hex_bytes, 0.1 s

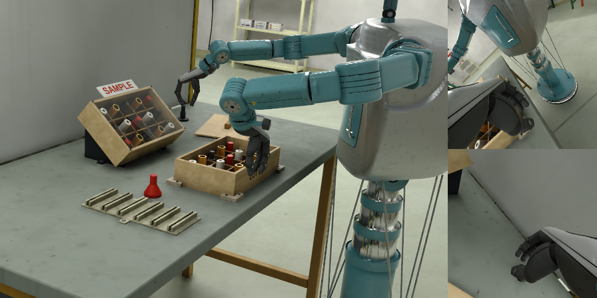R -92 538 2229, 0 100 0, -96 0 29, 19, tips 15 29 125, 24 64 126, 6 64 125. L 119 517 1481, 0 100 -5, -50 -4 -87, 24, tips 15 -27 124, 24 -66 125, 6 -66 125. Base. Camera 628, 2 30 95, 100 -8 0

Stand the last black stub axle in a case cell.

73F8788058037FA899CB9800800800800800800800800800800800800800800800BF8800800800800800800800800800800800800
